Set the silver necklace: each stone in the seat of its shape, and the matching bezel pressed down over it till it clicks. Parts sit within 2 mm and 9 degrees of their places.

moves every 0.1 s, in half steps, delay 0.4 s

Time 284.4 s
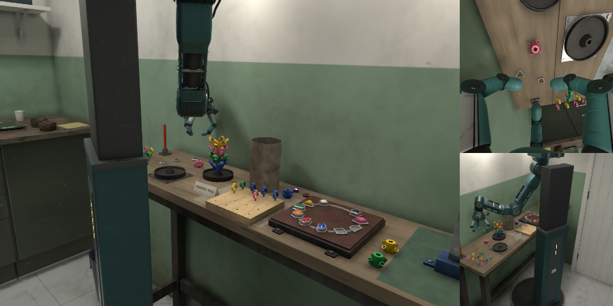C515 R467570570478598500404479480051t500466638i529517639m471517638e473529502

R497508508501502502500
hold
hold
hold
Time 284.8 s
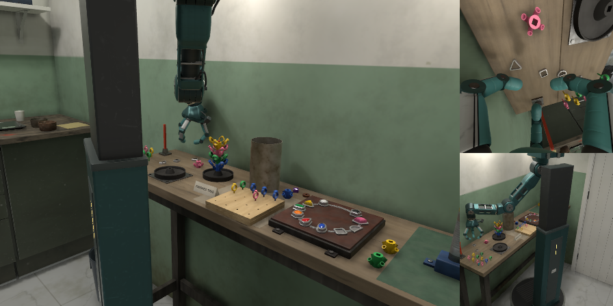C515 R460579580473596495405473485051t500466638i529517639m471517638e470520514

hold
R501524502
R503548500
R502550499
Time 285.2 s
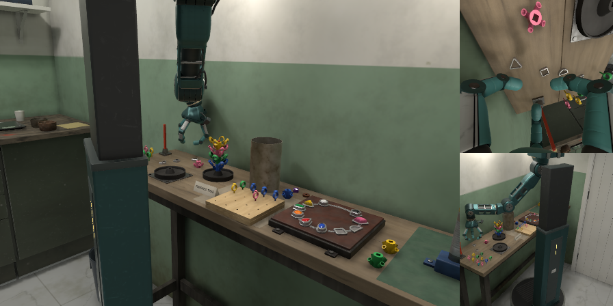C515 R460580580472596496405472486051t500466638i529517639m471517638e470519515

R500542500
R498534501
R500528500
R500522500
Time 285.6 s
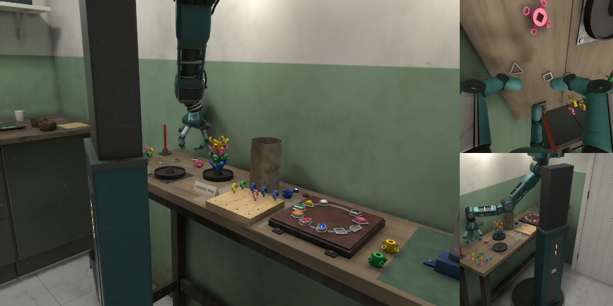C515 R460587580472596496405472486051t500466638i529517639m471517638e470518515

R500516500
R500510500
R499508498
R492506491
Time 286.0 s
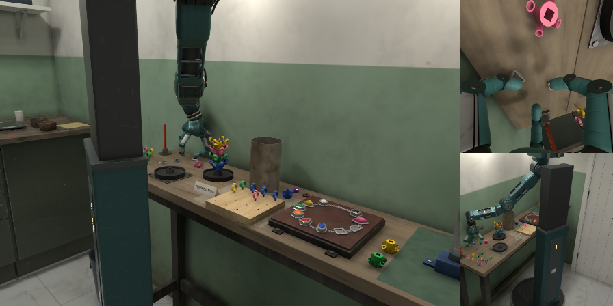C515 R460594580472596496405472486051t500466638i529517639m471517638e470517517

R484506485
R482506479t500499502
R480504477
R482504476t500498502
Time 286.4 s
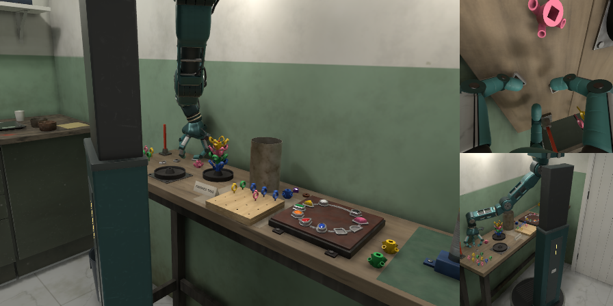C515 R460595580473596497405473486051t500467638i529517639m471517638e470516518

R482506476t500498502
R482506476t500497502
R479506476
R479506476
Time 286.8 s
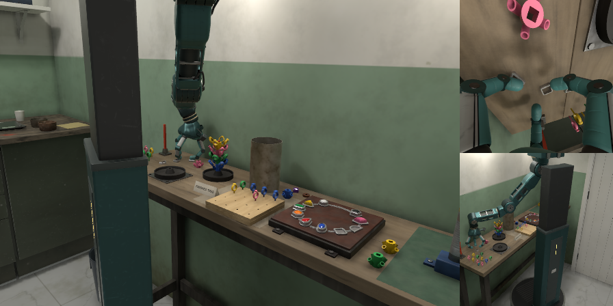C515 R456595577473596497405473486050t500467638i529517639m471517638e469519514

R482506476
R482506476t500497503
R479506476
R481508474
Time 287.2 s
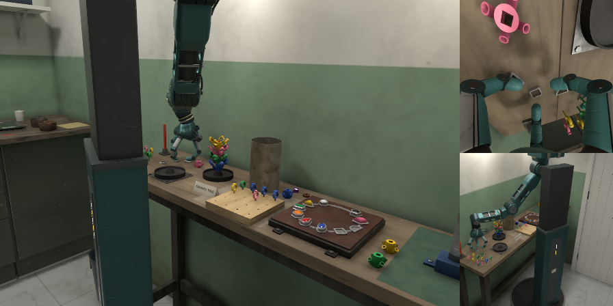C515 R452595572473596497405473486051t500466638i529517639m471517638e467523509

R482508476
R488508484
R495506491
R497502497
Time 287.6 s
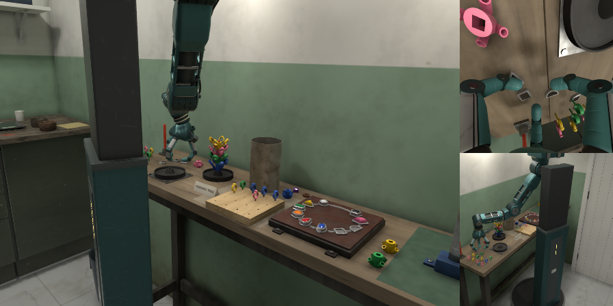C515 R449595569473596497405473486051t500466638i529517639m471517638e466525506

R499494498
R499484498
R500474497
R502472499t500502499
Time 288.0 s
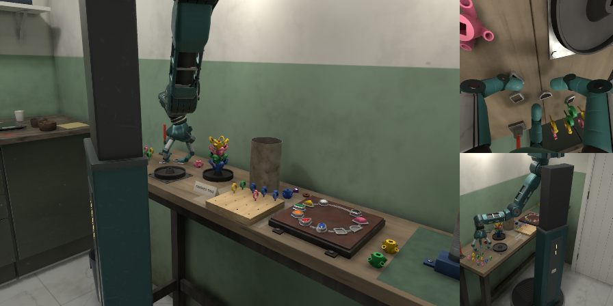C515 R447595566473596497405473486051t500466639i529517639m471517638e466527504

R502476499t500502498
R500486500t500502498
hold
hold
